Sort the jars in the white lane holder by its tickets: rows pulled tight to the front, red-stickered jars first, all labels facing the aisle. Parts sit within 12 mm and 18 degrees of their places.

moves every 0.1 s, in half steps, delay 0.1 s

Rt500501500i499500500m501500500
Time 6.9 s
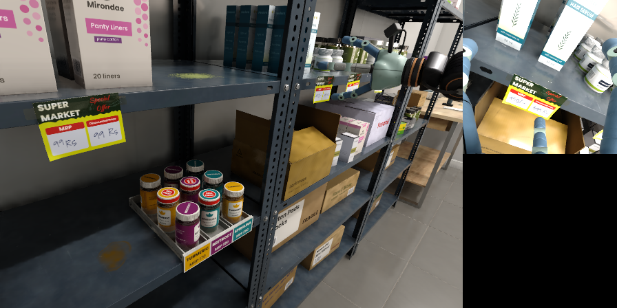C524 R567515422424506564565509576142t500418647i571541647m429541647e612453317

R500500498t500512500i490494500m510494500
R502500494498500498500
R505498488t500511499i491495499m509495499
R508496481496500496500t500507499i491495499m509495499
R510496469493502491500t500506500i490495500m510495500
R514494455489502485500t500505500i490494500m510494500
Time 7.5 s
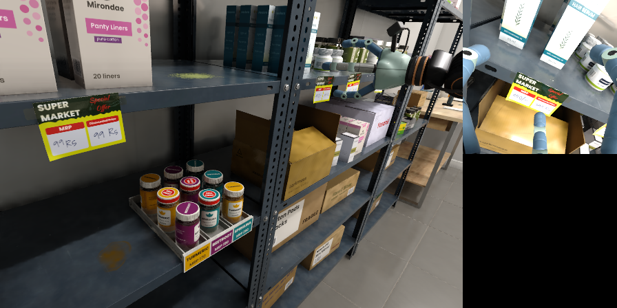C524 R568514419424510564565509575116t500433646i557533646m443533646e613452310

R509492440485502481500t500506500i489494500m511494500
R503488430484502475500t500507500i490494500m510494500
R494488425482500471500t500508500i490494500m510494500
R481486428482500469500t500508500i491495500m509495500
R469486433488500469500t500508500i496497500m504497500
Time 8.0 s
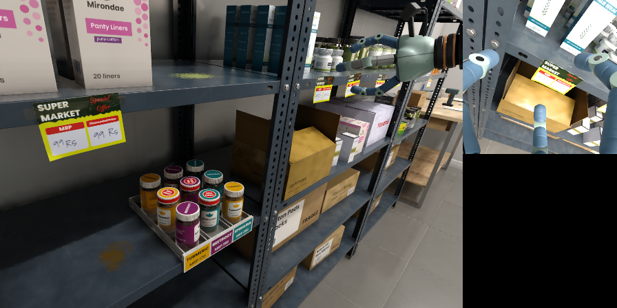C524 R568513401430535562568505573086t500444647i542524647m458524647e616455281

R461486435494496469500t500509500i496498500m504498500
R456488442498492472500t500510500
R454492450504490474500t500503500i493496499m507496499
R453494460508486477500t500513498i481489495m519489495
R453496464510484479500t500505499i495497499m505497499
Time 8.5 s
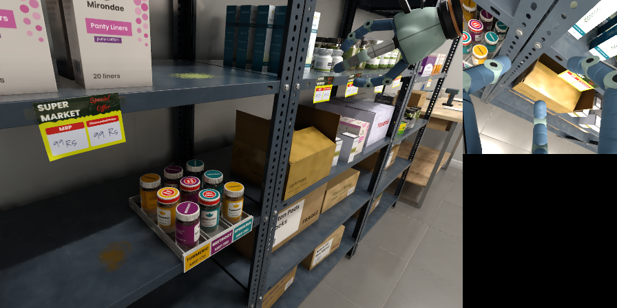C524 R557510385439553558563488577068t500455647i535520646m465520646e637458275

R450498468510482481500t500501500i505503501m495503501
R446500468511482483500t500496501
R446500472513482483500
R446500474513482483500
R452502478511486485500
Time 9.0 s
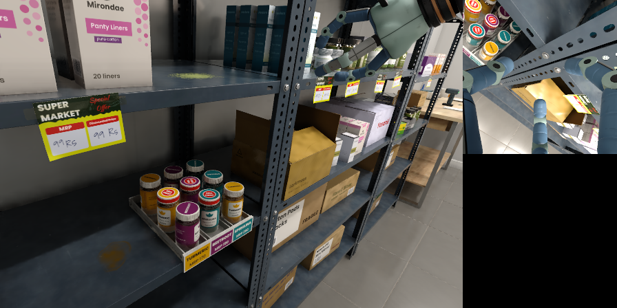C524 R543510377440558555547470583068t500458646i536521646m464521646e646457288

R457502483511488489500
R469502488509492493500
R481500490506496496500
R488500495
hold
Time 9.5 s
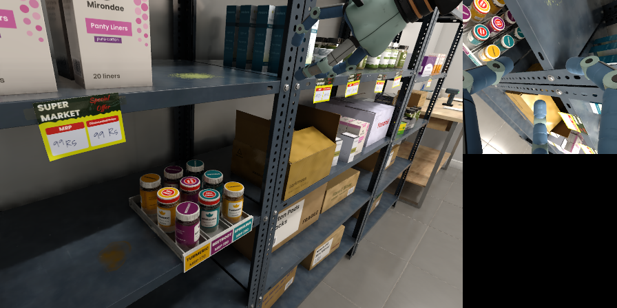C524 R535510373440559555537460584068t500458646i536521646m464521646e645456296

hold
hold
hold
B499505500
B497512500
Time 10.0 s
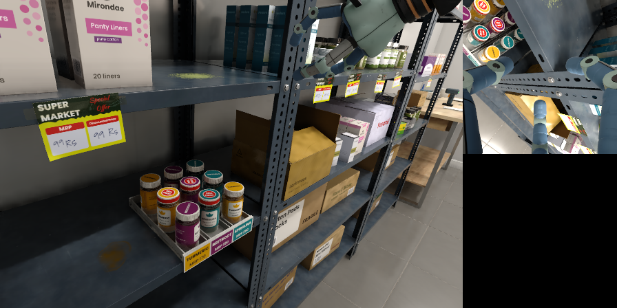C524 R534510373440558555537460584068t500458646i536521646m464521646e644455296

B495520500
R496500494 B494526500
B494530500
B493531500
B493531500
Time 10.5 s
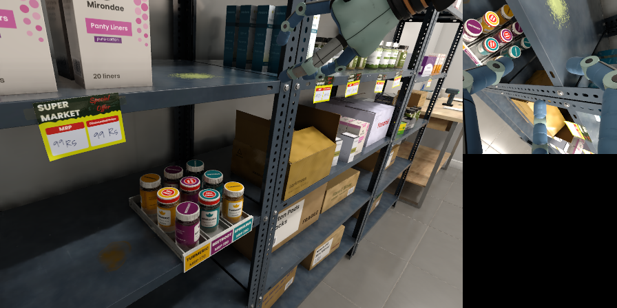C524 R524510362440558555537460583068t500458646i536521646m464521646e635455285

B493529500
B495524500
B496517500
B498509501
hold
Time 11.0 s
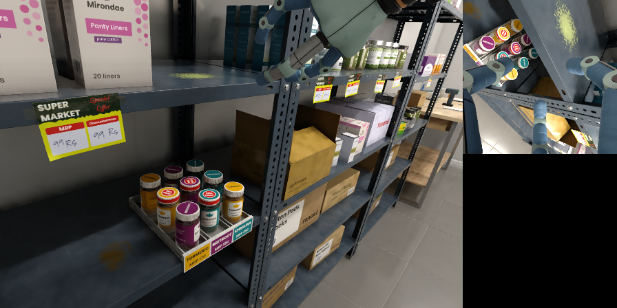C524 R516510353440558555537459583068t500458646i536521646m464521646e628455277

hold
hold
hold
hold
hold
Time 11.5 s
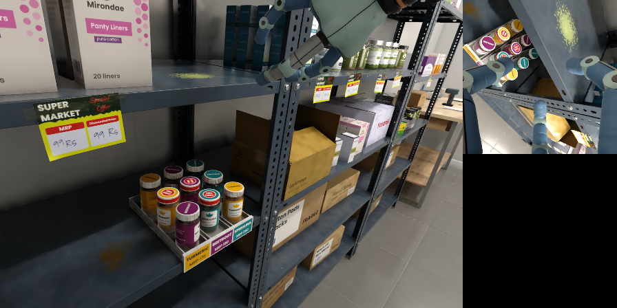C524 R517510353440558555537460584068t500458646i536521646m464521646e628455276

hold
R500502500
R500510500e500508500
R500520500e500518500
R502528498e502530500
R502530498500500500500e502536500
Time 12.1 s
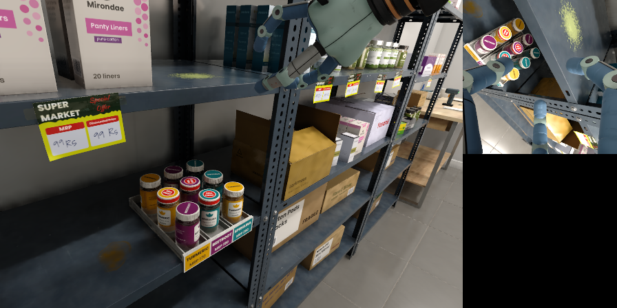C524 R517514353440558555537460584069t500458646i536521646m464521646e628459276

R500540500e500540502
R498548500e498540502
R498550500e498540502
R500542500e500540502
R500542500e500540500
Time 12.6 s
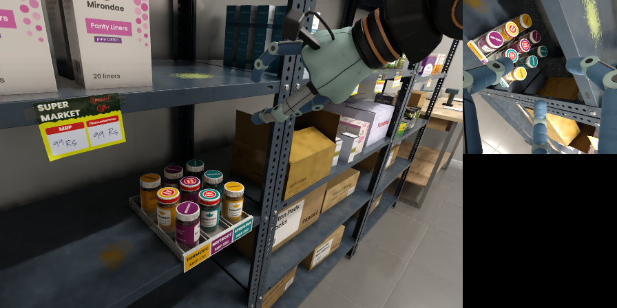C524 R517527353440559555537460584069t500458646i536521646m464521646e627470277

R500540500e500538502
R500540502e500538502
R500538502e500538502
R500542500e500538502
R500540500e502538504
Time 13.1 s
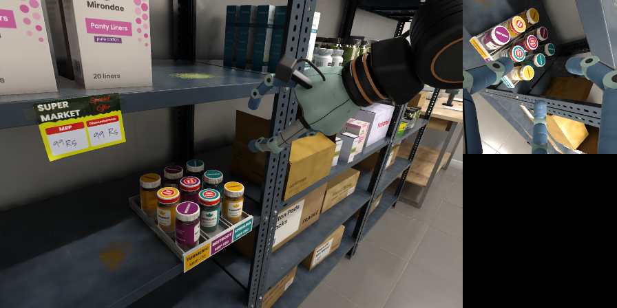C524 R517538353440559555537460584069t500458646i536521646m464521646e627480277

R500540500e502540504
R500542500e502540504
R500540500e502540506
R498538502e502540506
R498540502e502542506
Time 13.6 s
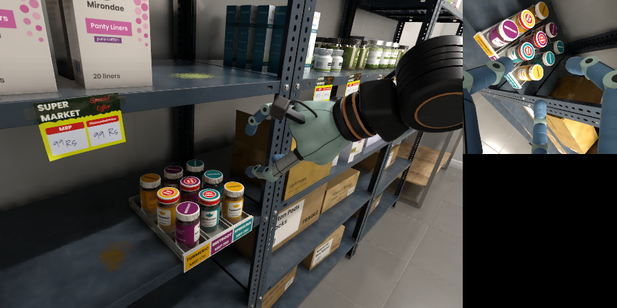C524 R516549353440559555537460584069t500458646i536521646m464521646e628491279

R500540502e504544506
R500540500e506546506
R500540500e505546508
R500540500e505546510
R500538500e507548511
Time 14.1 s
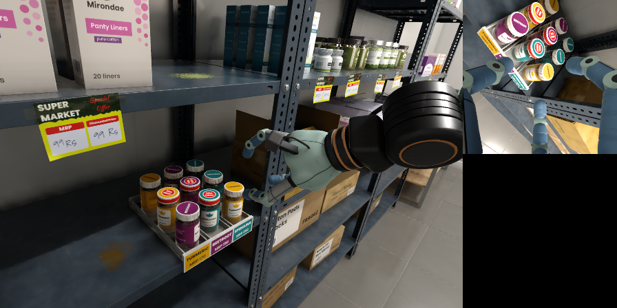C524 R516559354440559555537460584069t500458646i536521646m464521646e629501280

R500538500e507548511
R500538500e507548513
R500540500e509548513
R500538498e509548513
R500534498e509546513
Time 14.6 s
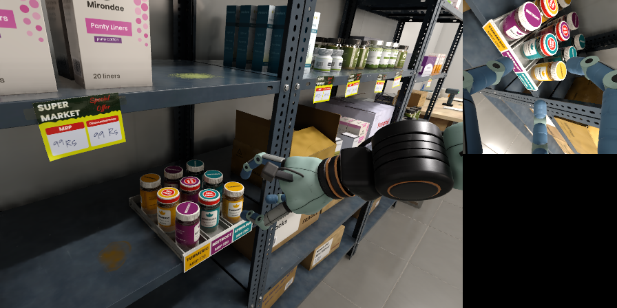C524 R517570353440559555537460584069t500458646i536521646m464521646e631514283

R500528498e509544511
R500518498e508530507
R500510500e504512502
R500506500
hold
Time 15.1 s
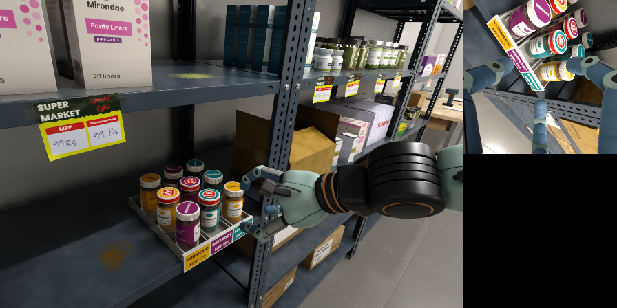C524 R517575353440558555537460584069t500458646i536521646m464521646e633523286

hold
hold
R492496501
R480490502500500502500
R463484505500502504500
R447478510500504504500
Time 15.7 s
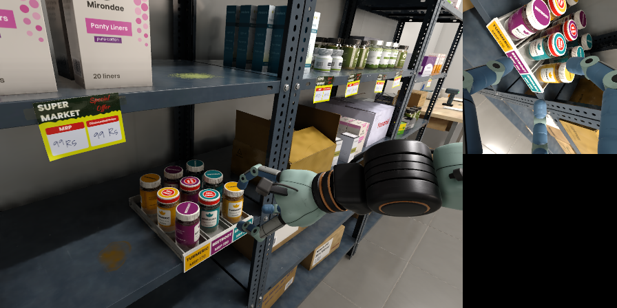C524 R514573353440558555538460584069t500458646i536521646m464521646e630522289

R433476515502504506500
R424480522505504508500
R427494531507502509500
R435506533508498507500
R454512529508498503500
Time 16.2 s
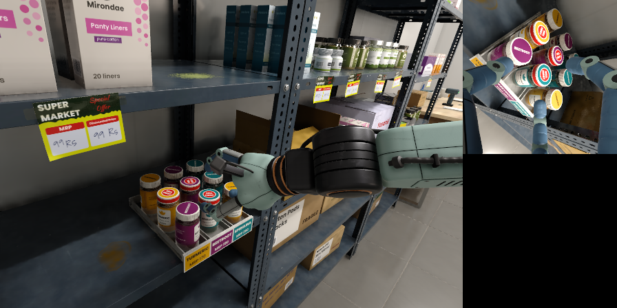C524 R495569360439553559543460581069t500458646i536521646m464521646e613519297

R468514522506498500500
R481510515504498500500
R489506509
hold
hold
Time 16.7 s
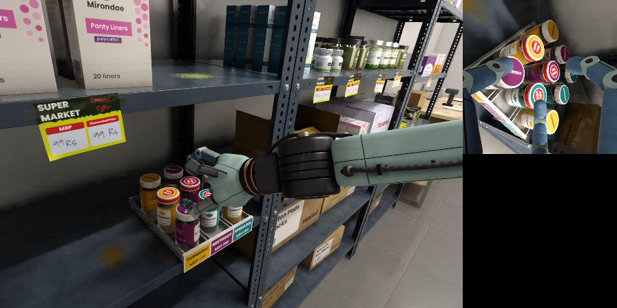C524 R488572364437550560542457580069t500458646i536521646m464521646e607518299

hold
hold
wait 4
R494508502
R486516505
R481524507
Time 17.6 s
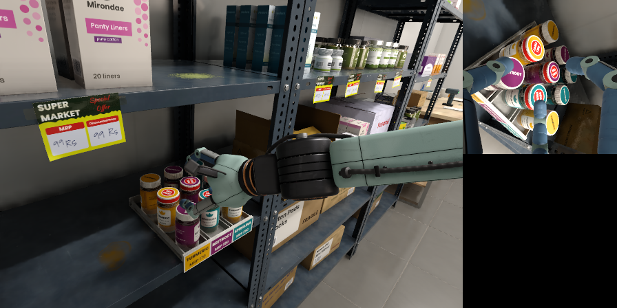C524 R488572364437550560542457580069t500458646i536521646m464521646e606518299

R481528507
R486530505
R488530505
R492526501
R496522500
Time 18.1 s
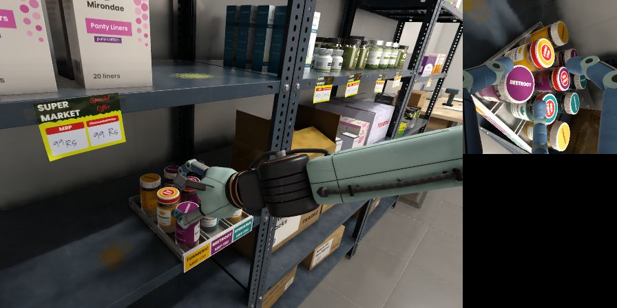C524 R483580366437550560542457580068t500458646i536521646m464521646e599519302

R500512500500498500500
hold
hold
R500500500
Rt500506500i495497500m505497500
R500502500t500512500i490494500m510494500
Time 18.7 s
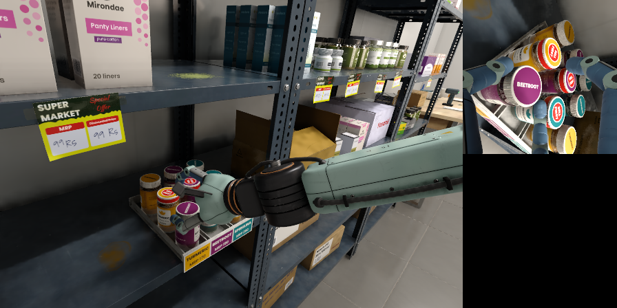C524 R483583366437550559541457580068t500458646i536521646m464521646e598519302

Rt500512500i490494500m510494500
R500502500t500512500i490494500m510494500
R500498500t500501499i499499499m502497499
R500488502t500504498i497498498m507494497
R498476502m508493496
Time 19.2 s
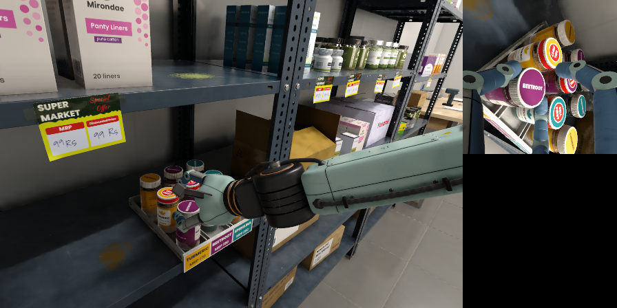C524 R483583366437550559541457580050t500466647i525515646m470519648e598519302

R494468502t500508498i495497499m509493497
R486466499502498500500
R470472494m507493498
R457482491500496500500
R446490492
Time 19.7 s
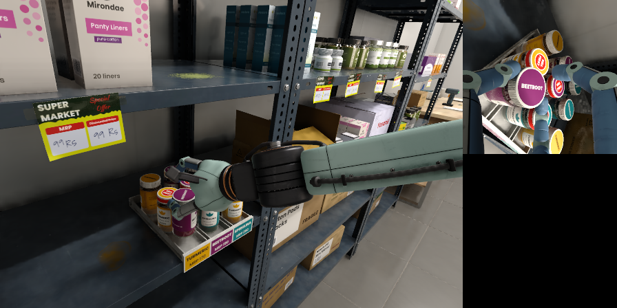C524 R478575366436550559540456581046t500466647i521512645m472519647e596519303

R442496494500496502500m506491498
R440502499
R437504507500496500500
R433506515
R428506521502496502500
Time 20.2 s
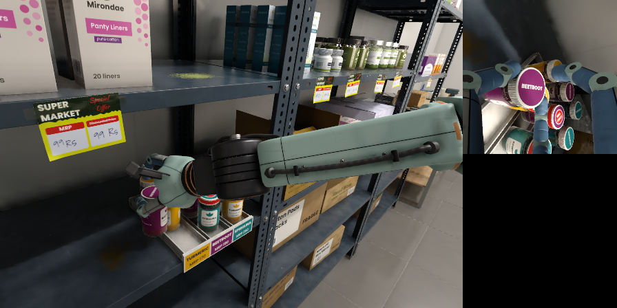C524 R461575366435550556537457582045t500466647i521512645m471519647e581522308

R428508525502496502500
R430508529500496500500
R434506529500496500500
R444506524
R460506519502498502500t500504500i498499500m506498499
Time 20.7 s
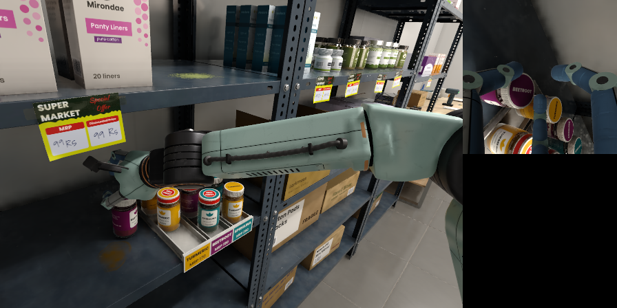C524 R443577373433550554535457583036t500472645i521512645m476512645e564529313

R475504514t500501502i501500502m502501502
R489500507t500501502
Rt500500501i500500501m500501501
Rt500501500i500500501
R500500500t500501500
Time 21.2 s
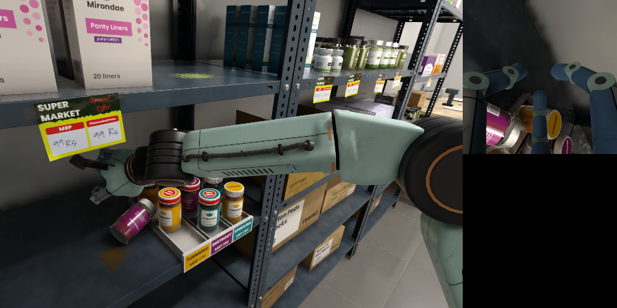C524 R438578375432549554535456583034t500474647i521512646m479512646e561531314

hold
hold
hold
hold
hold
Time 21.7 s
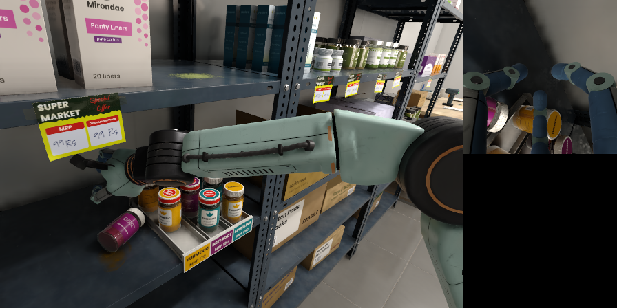C524 R438578375432549554535456583033t500475647i521512647m479512646e561531314

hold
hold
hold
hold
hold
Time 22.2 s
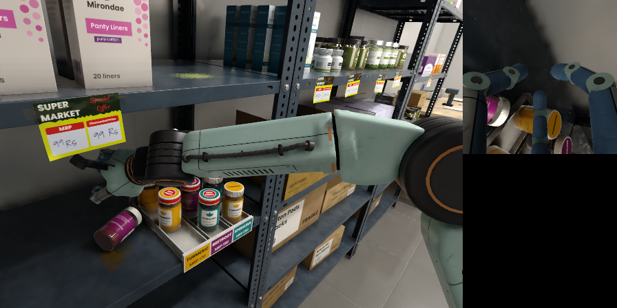C524 R438578375432549554535456583033t500475647i521512647m479512646e561531314

hold
R506508498502506502500t500492500i507504500m493504501
R512516497502514506500t500481500i517510500m483509501
R514522495503522508500
R517526493505526508500m489506500
